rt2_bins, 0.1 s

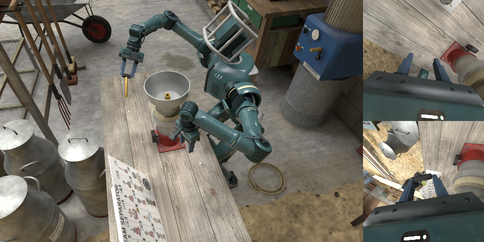R 564 -53 1094, 40 46 -80, -86 -10 -49, 44. L 371 371 989, 1 0 -100, 34 -94 1, 52. Base. Camera 563 994 1854, -18 -65 -74, -97 25 1

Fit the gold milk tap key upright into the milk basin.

0 124 135 147 115 123 141 173 128 128 128 128 128 128 134 128 128 128
